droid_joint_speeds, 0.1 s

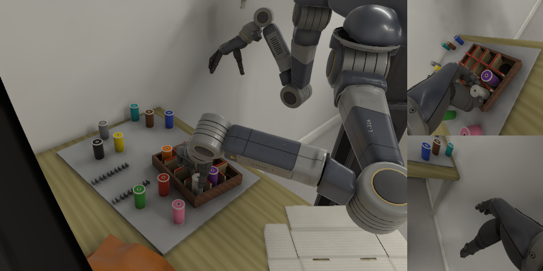R joints 95 9 -54 137 31 -108 -20, 324 -315 112, 0 0 -100, 100 0 0, 96, tips 15 -12 123, 21 106 124, 4 106 125, -13 107 122, -28 104 102. L joints 82 69 -93 102 99 -70 -58, 398 259 72, 1 1 -100, -30 95 0, 25, tips 14 -25 124, 24 -64 125, 6 -66 125, -10 -43 56, -22 -42 51. Torso joints 570. Base. Camera 384 872 627, 1 -82 -57, -100 -5 5

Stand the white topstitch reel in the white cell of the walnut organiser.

[0.00, 0.00, 0.00, 0.00, 0.00, 0.00, 0.00, 0.00, 0.000, 0.000, 0.000, 0.000, 0.000, 0.000, 0.000, 0.000, 0.000, 0.000, 0.000, 0.000, 0.000, 0.000, 0.000, -0.01, 0.03, 0.04, 0.03, 0.02, -0.02, 0.04, 0.68, -0.002, 0.021, 0.002, 0.001, -0.014, 0.002, 0.000, -0.013, 0.002, 0.000, 0.000, 0.000, 0.000, 0.000, 0.000, 0.000, 0.000, 0.000, 0.00]
